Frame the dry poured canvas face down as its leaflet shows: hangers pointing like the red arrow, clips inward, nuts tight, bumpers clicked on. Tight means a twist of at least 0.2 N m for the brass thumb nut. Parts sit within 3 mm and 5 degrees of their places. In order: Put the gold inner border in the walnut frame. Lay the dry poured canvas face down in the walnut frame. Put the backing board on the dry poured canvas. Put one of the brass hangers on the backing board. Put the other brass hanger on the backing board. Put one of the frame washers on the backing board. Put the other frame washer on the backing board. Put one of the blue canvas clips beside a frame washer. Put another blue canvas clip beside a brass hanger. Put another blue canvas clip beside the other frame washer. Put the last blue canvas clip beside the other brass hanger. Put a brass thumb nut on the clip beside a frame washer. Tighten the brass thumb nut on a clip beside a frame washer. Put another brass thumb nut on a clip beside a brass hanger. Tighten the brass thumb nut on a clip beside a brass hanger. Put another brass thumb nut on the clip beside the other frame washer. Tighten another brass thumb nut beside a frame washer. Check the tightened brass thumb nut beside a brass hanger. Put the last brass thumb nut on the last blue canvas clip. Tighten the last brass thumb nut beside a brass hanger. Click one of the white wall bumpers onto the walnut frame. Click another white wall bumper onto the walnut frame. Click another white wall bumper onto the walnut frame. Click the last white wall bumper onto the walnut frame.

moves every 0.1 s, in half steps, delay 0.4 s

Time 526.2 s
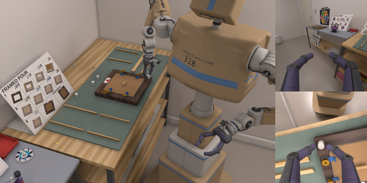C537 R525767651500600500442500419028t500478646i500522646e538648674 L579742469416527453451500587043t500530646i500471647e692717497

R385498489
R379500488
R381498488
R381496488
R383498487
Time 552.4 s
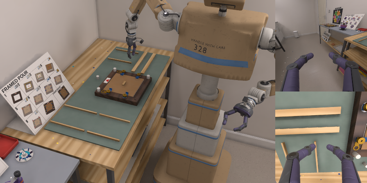C537 R497760700500600500458500409030t500477646i500523647e521639688 L619742505432527432430500571043t500530646i500471647e721717561

R425502444500476500500
R404502430500472500500
R397502425502470500500
R396504421502470500500
R398504423500470500500
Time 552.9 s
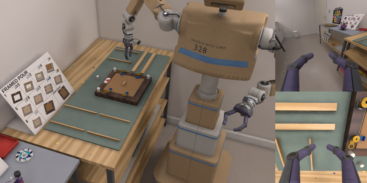C537 R490760695500600500465500406030t500477646i500523647e517640686 L619742505432527432429500571043t500530646i500471647e721717561

R401504424500470502500
R399504425500470502500
R401508426500470502500
R420516439500474502500
R444520458500482502500
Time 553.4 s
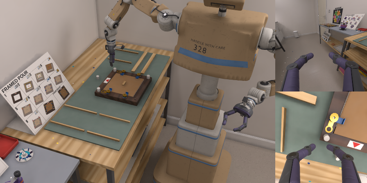C537 R462762675501600500492500400030t500477646i500523647e497645674 L618742504432527432430500571043t500530646i500471647e721717561

R466520474500488502500
R486518491502492502500
R496512499
R500506502
hold
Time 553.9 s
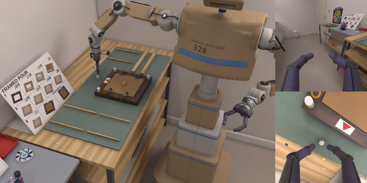C537 R440766659501600500514500401030t500477646i500523647e483657659 L618742504432527432430500571043t500530646i500471647e721716561

hold
hold
hold
hold
R504496501
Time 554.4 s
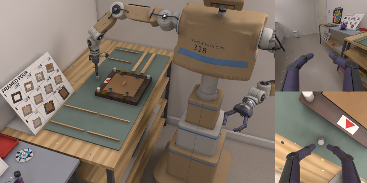C537 R439769659500600501517501401030t500477646i500523647e482660656 L618742504432527432429500571043t500530646i500471647e721716561

R505496503
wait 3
R504506499
R504514499498500500500
R504524499
R504528501
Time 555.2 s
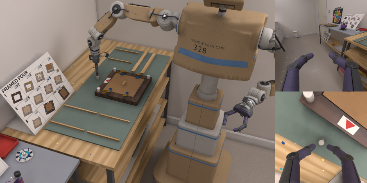C537 R439769659500600501517501401030t500477646i500523647e482660657 L618742504432527432429500571043t500530646i500471647e721716561

R504522501
R504512499t500505500i500495500
R502504500
Rt500505500i500495500
Rt500505500i500495500
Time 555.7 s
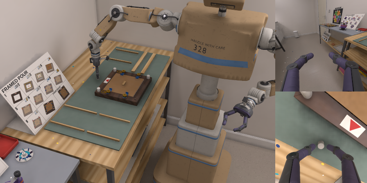C537 R440776659500600500517500401030t500477646i500523647e480664654 L618742504432527432430500571043t500530646i500471647e721716561

Rt500505500i500495500
Rt500505500i500495500
Rt500502499i500496498
Rt500505497i500491496
Rt500508496i500486494
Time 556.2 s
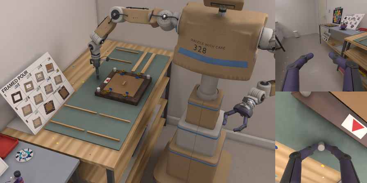C537 R440777659500600500517500401017t500483646i500517647e480665653 L618742504432527432429500571043t500530646i500471647e721716561

Ri500487495
R504492499t500509497
R506468499
R511442492
R532428467
R559432439
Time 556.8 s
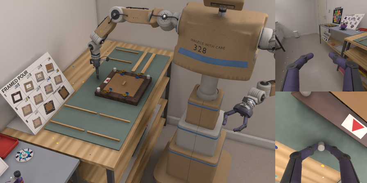C537 R440777659500600500517500401014t500484646i500515646e480665653 L618742504432527432429500571043t500530646i500471647e721717561

R577454419e526468538
R584480411e514490520
R585494407
R589498404
R590498402
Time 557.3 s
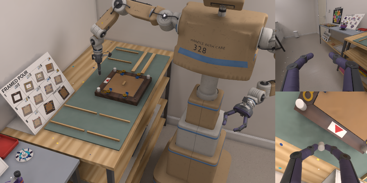C537 R448763650499600500517500401014t500485646i500516646e487652664 L618742504432527432429500571043t500530646i500471647e721716561

R589498404
R587496407
R589496406
R589498406
R585502409
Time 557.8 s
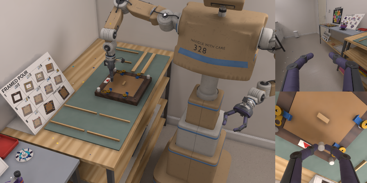C537 R471762625499600500517500401014t500485646i500516646e484655660 L618742504432527432429500571043t500530646i500471647e721717561

R572504424
R555508442
R535510464
R522510479
R511508494
